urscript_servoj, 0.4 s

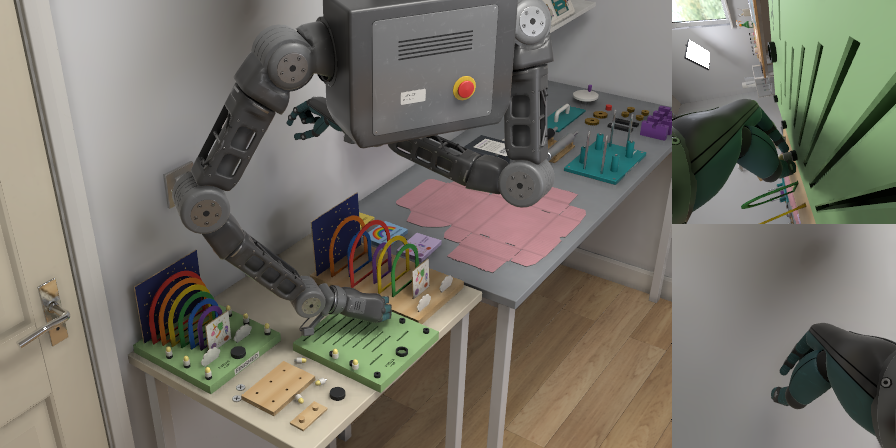R joints -20 3 -42 120 -9 -15 13, 377 131 403, 51 60 -61, 62 24 75, 11, tips 15 29 124, 15 65 126, 6 44 74, -10 40 66. L joints 2 39 -91 80 1 27 -69, 89 33 39, 58 -65 -49, 74 67 -2, 6, tips 15 -32 125, 16 -62 125, 7 -44 68, -10 -41 60. Torso joints 709. Base. Camera -1454 685 1244, 82 -29 -50, -35 -94 -3
servoj([-0.3427, 0.0490, -0.7337, 2.0968, -0.1640, -0.2683, 0.2189]) # right
rq_move(226) # right
set_thumb([0.015, 0.029, 0.124]) # right
set_index([0.015, 0.065, 0.126]) # right
set_middle([0.006, 0.044, 0.074]) # right
set_ring([-0.010, 0.040, 0.066]) # right
servoj([0.0416, 0.6881, -1.5814, 1.3996, 0.0254, 0.4672, -1.2029]) # left
rq_move(239) # left
set_thumb([0.015, -0.032, 0.125]) # left
set_index([0.016, -0.062, 0.125]) # left
set_middle([0.007, -0.044, 0.068]) # left
set_ring([-0.010, -0.041, 0.060]) # left
set_torso([0.709])
set_base([0.000, 0.000, 0.0000])

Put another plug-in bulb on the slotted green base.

rq_move(225) # right
set_ring([-0.010, 0.041, 0.065]) # right
servoj([0.0419, 0.6972, -1.5813, 1.4171, 0.0251, 0.4589, -1.2024]) # left
rq_move(229) # left
set_thumb([0.015, -0.029, 0.125]) # left
set_index([0.016, -0.064, 0.126]) # left
set_middle([0.006, -0.045, 0.071]) # left
set_ring([-0.010, -0.040, 0.065]) # left
set_base([0.000, 0.000, -0.0004])
